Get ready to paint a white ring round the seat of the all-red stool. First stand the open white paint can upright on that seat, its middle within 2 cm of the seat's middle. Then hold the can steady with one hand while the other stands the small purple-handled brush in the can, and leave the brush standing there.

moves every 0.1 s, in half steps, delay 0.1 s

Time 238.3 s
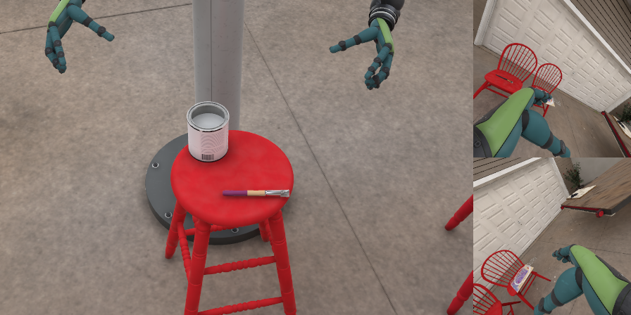C549 R426716514562539432424509436096t515488623i521606624m504606625r487607622l472604602e419748631 L569724516419526448447503585096t515512623i521394624m504394625r487393622l472396602e603732645

hold
Lm500502500
Li498500500m500519499r500511501l500502501
Li496500500m500544485r500542494l502524507
Li495500500m502554462r502563467l506554496
Lm502539457r503549448l507560467
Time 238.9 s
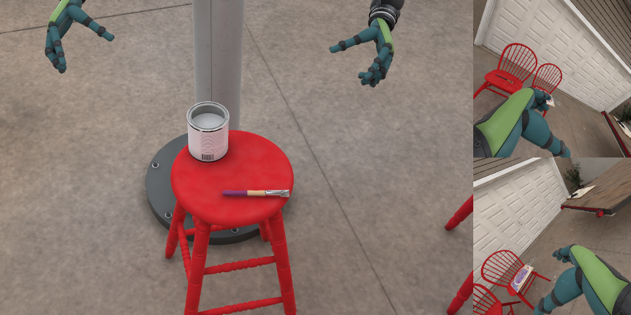C549 R426716514562539432424509436096t515488623i521606624m504606625r487607622l472604602e419748631 L569724516419526448447503585085t515512623i518395624m504430616r487426619l473413608e603732645

Li498500500m502516471l504536455
Ll501509467
Lm500501494r500500496l500499488
Lm500500495r500499495l501500495
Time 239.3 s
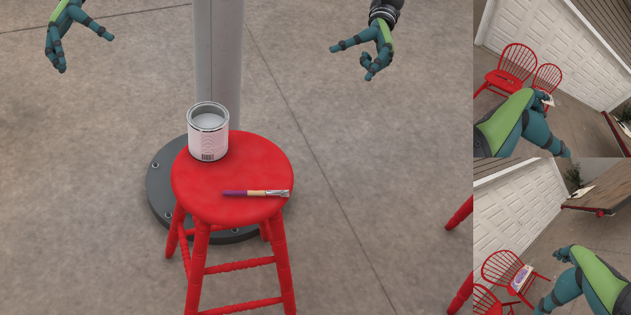C549 R426716514562539432424509436096t515488623i521606624m504606625r487607622l472604602e419748631 L569724516419526448447503585072t515512623i515395624m506457578r490461570l478462563e603732645

Rt500499499i500502499 Ll501499496
Rt500492497i500509496m500505498r500503499 Lr500500498l501500498
Rt499485492i500517490m500514492r500509495l499505497 Lr500500499l500499499
Rt501480487i500522485m500516489r500515490l499511492
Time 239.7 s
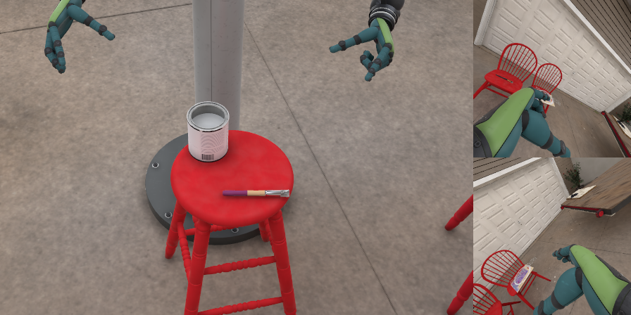C549 R426716514562539432424509436096t515480620i521612621m504613622r487610620l472606601e419748631 L569724516419526448447503585072t515512623i515394624m506457574r490460566l479461560e603732645

Rt501484487m500514488r500516488l498517485
Rt500491492i500509491m500509492l499513488
Ri500504495m500508494r500508493
Rt500498498r500506495l499504495
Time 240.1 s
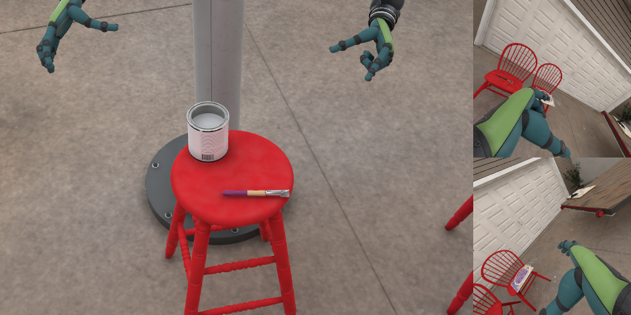C549 R426716514562539432424509436096t515465608i521629609m504627611r487626608l470622588e419748631 L569724516419526448447503585072t515512623i515394624m506457574r490460566l479461560e603732645

Rl499503496
L486512496503502495500t500494502i500505502
L465528490505506485500t500489502i500511502
L447544486507508475500t500489501i500511501
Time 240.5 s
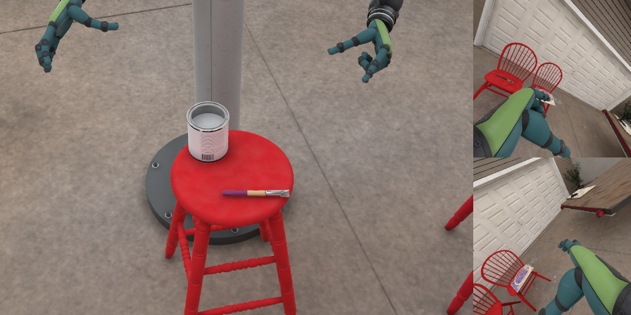C549 R426716514562539432424509436096t515463607i521630607m504631608r487631604l470623585e419748631 L566726516419529450448504586067t515509624i515398625m506457574r490460566l479461560e602733644

L437552484509510471500t500490499i500512496
L433556482510512469500t500492495i500510491
L432558481510512469500t500490490i500512484
L431560483511510468500t501488484i501511487
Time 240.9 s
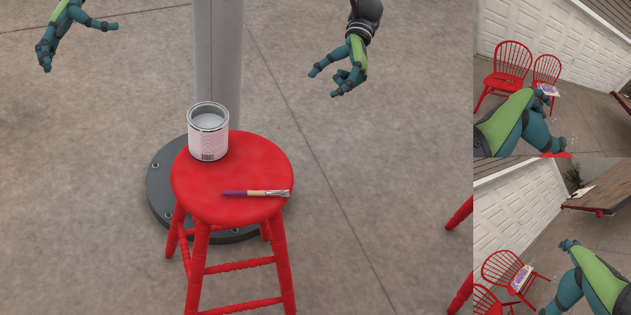C549 R426716514562539432424509436096t516463606i521630607m504631608r487631604l469624585e419748631 L551740512425552460458509590040t515492620i515418616m506457574r490460566l479461560e595740634

L434560485511510468500t500490487i501510492
L434560485510512469500t501489492i501508498
L433562482510512469500t500492497i500503499
L435562483508512468500t500496499i500502500
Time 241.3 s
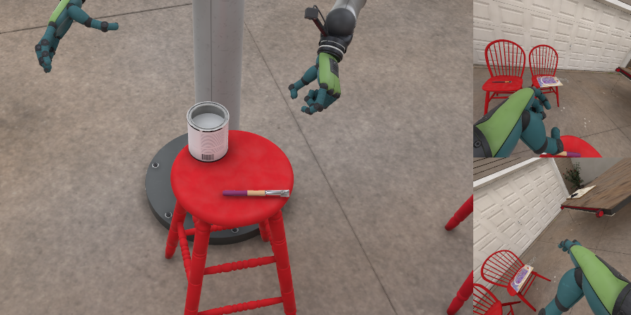C549 R426716514562539432424509436096t516463606i521630607m504631608r487631604l469624585e419748631 L537754509436571470468511594021t517479607i517429608m506457574r490460566l479461560e586745625

L437564484509510467500t500499500
L439566485510510469500t500499500
L439568485510512469500t500501500
L441570485510512469500t500499499i500503499m500500499l500500499
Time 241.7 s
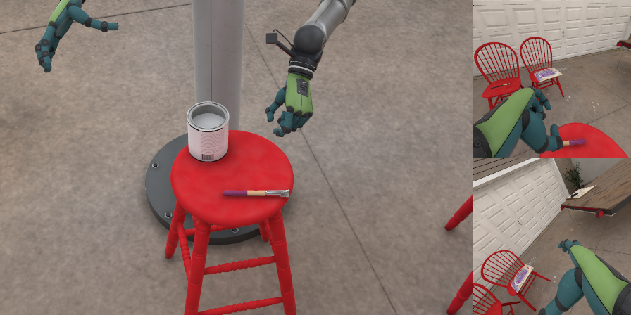C549 R426716514562539432424509436096t516463606i521630607m504631608r487631604l469624585e419748631 L525767506451585479477511597019t516477607i517430608m506457574r490460566l479461560e578747618

L442572486510510469500t500499500i500501500m500500501l500501500
L444572487511510468500m500500501e467500447
L447576486511512468500i500499500e483492437
L455578488508510468500e487486434
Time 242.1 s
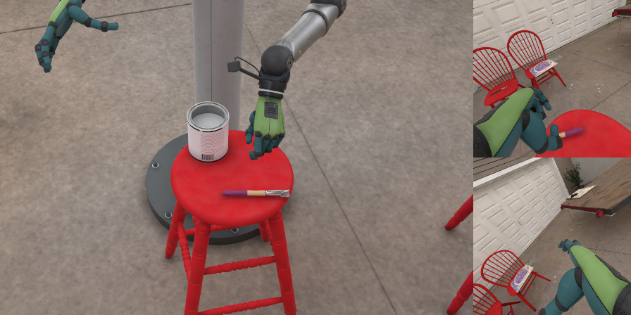C549 R426716514562539432424509436096t516463606i521630607m504631608r487631604l469624585e419748631 L513783503471595490488507599018t516476607i517431608m506457575r490460566l479461560e569748608

L457582489508510468500t501500500l500499500e470488442
L465580490509510471500e455492455
L469580495508510473500e449494463
L479572497508508479500
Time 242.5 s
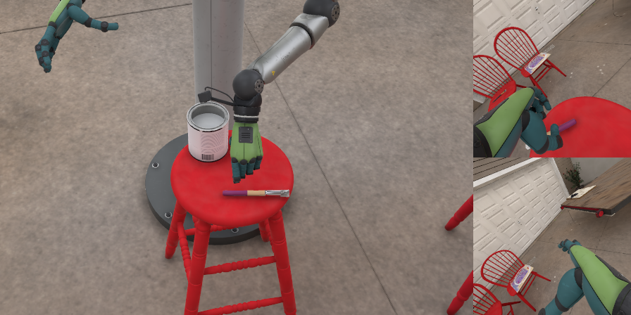C549 R426716514562539432424509436096t516463606i521630607m504631608r487631604l469624584e419748631 L505801501493600498497502600018t517476607i517430608m506457575r490460566l478461560e563746595

L490556498
L496538500
hold
hold
